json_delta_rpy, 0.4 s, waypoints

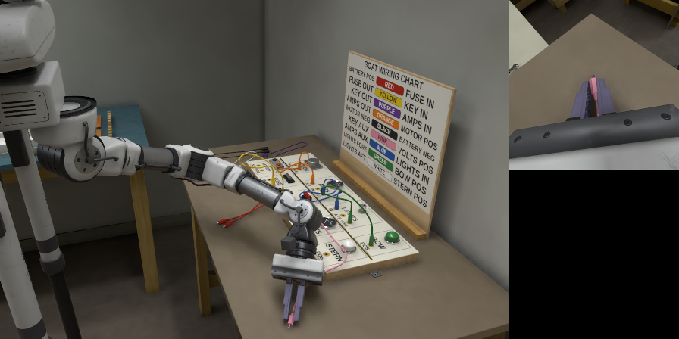R 634 -272 15, -40 -65 -64, -85 53 0, 11. Base. Camera 351 -925 700, 27 86 -43, 95 -30 -1

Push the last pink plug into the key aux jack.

{"arm": {"position": {"x": -0.3, "y": 1.9, "z": 13.0}, "rotation": {"roll": 0.2, "pitch": -0.1, "yaw": 0.1}, "grip": 0.00}, "base": {"forward": 0.0, "left": -0.1, "turn_left": 0.0}}
